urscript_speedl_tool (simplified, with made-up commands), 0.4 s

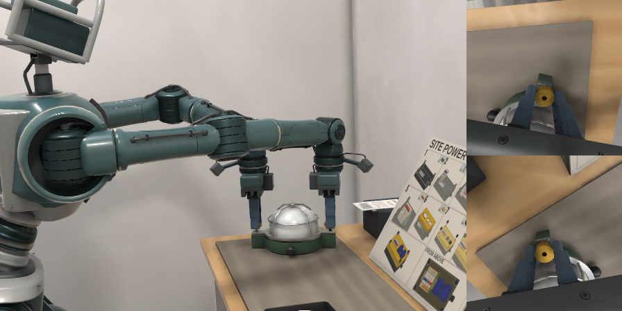R 199 474 1700, 0 100 0, -16 0 -99, 24. L 29 475 1727, 1 100 0, 15 0 99, 24. Base. Camera 545, -1 18 98, 100 5 0

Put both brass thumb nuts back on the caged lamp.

right: speedl(in_tool([0.000, -0.002, 0.005, 0.00, 0.00, 0.27]), a=5)
right: rq_move(220)
left: speedl(in_tool([0.000, 0.000, 0.005, 0.00, 0.00, 0.27]), a=5)
left: rq_move(221)
set_base([0.000, 0.000, 0.000])
